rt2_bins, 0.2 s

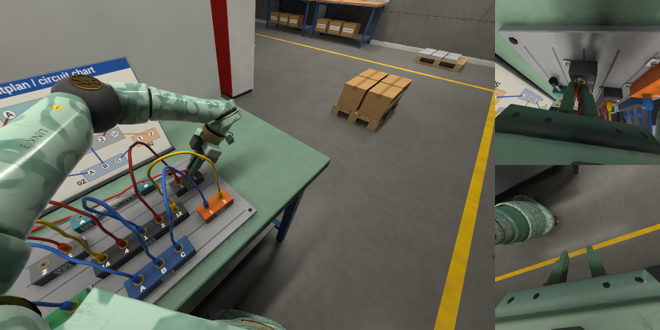R 331 -397 178, 1 1 -100, 75 -66 0, 34. L 476 272 67, -42 49 -76, -76 -65 0, 13. Base. Head 12 47. Camera 142 17 497, 66 14 -74, 21 -98 0

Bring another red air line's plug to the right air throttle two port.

0 128 128 128 128 128 128 177 128 127 128 128 128 128 255 128 128 128 128 128
